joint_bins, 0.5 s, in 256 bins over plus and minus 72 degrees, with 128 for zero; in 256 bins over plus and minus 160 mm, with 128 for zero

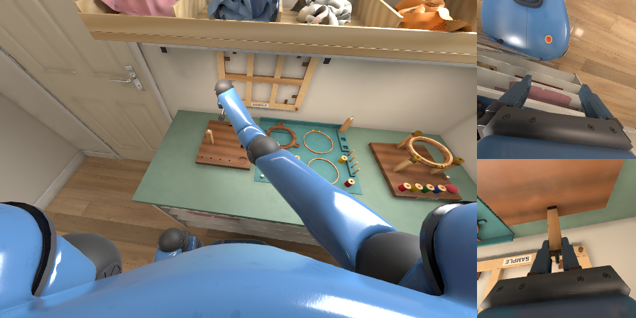R joints -24 61 39 -16 -75 34, 785 39 956, 49 -7 -87, 15 99 0, 23. L joints -3 -46 136 0 -90 3, 161 212 737, 0 0 -100, 0 100 0, 94. Torso joints 612. Base. Camera 101 0 1525, 55 0 -84, 0 -100 0

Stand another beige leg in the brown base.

128 128 126 128 131 129 33 128 128 128 128 128 128 255 128 128 128 128
